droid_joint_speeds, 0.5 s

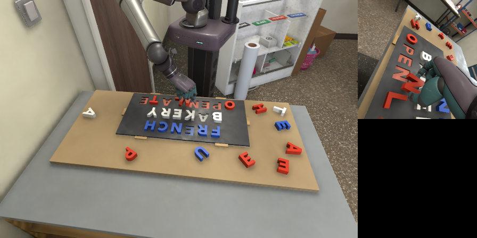R joints 42 71 59 114 -40 30 -68, 395 147 78, 0 0 -100, -17 98 0, 23, tips 15 20 124, 15 71 125, 7 45 62, -10 43 56, -22 42 51. Torso joints 777. Base. Camera 1029 491 682, -60 -36 -71, -50 86 -2

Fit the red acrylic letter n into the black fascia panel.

[-0.12, 0.09, -0.04, 0.01, -0.07, 0.05, -0.11, 0.92, 0.000, 0.000, 0.000, 0.000, 0.000, 0.000, 0.000, 0.000, 0.000, 0.000, 0.000, 0.000, 0.000, 0.000, 0.000, 0.000, 0.000, 0.000, 0.000]
